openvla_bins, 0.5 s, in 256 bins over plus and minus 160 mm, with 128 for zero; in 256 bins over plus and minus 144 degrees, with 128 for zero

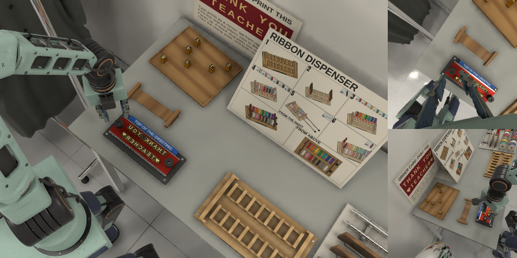R -222 -44 1109, -2 39 92, 97 -22 12, 42. Camera 1129, 3 -39 -92

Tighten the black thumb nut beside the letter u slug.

129 119 107 128 119 105 111
